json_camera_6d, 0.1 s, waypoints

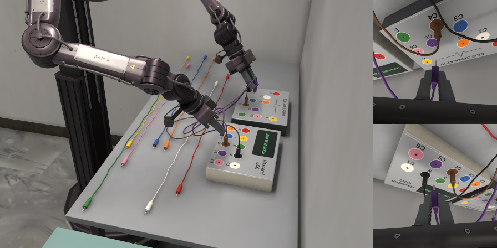R 102 14 1100, 63 54 56, -36 -44 83, 12. L 248 -146 1343, 51 85 12, 67 -48 56, 12. Base. Camera 751, 0 -84 -54
{"right": {"position": [0.102, 0.014, 1.100], "rotation": [-0.690, 0.719, 0.080, -0.358, -0.436, 0.826], "gripper": 0.012}, "left": {"position": [0.248, -0.146, 1.343], "rotation": [-0.540, 0.203, 0.817, 0.670, -0.484, 0.563], "gripper": 0.012}, "base": [0.000, 0.000, 0.000]}

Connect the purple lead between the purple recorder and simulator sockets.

{"right": {"position": [0.105, 0.023, 1.107], "rotation": [-0.675, 0.709, 0.206, -0.291, -0.512, 0.809], "gripper": 0.000}, "left": {"position": [0.256, -0.128, 1.345], "rotation": [-0.515, 0.335, 0.789, 0.680, -0.400, 0.614], "gripper": 0.000}, "base": [0.000, 0.000, 0.000]}
